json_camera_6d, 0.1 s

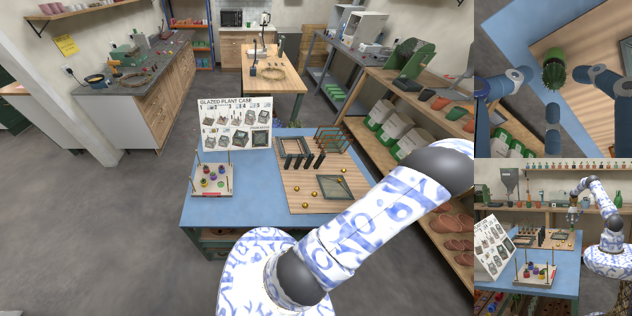R 650 160 671, 5 64 77, -52 -64 57, 49, tips 0 -32 147, 28 16 146, -28 16 147. Base. Head 0 49. Camera 1605, 0 -66 -75
{"arm": {"position": [0.650, 0.160, 0.671], "rotation": [-0.852, 0.429, -0.301, -0.522, -0.639, 0.565], "gripper": 0.049, "thumb": [0.000, -0.032, 0.147], "index": [0.028, 0.016, 0.146], "middle": [-0.028, 0.016, 0.147]}, "base": [0.000, 0.000, 0.000], "head": [0.000, 0.849]}

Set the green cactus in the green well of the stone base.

{"arm": {"position": [0.650, 0.165, 0.677], "rotation": [-0.852, 0.429, -0.301, -0.522, -0.639, 0.565], "gripper": 0.049, "thumb": [0.000, -0.032, 0.146], "index": [0.028, 0.016, 0.146], "middle": [-0.028, 0.016, 0.147]}, "base": [0.000, 0.000, 0.000], "head": [-0.002, 0.849]}
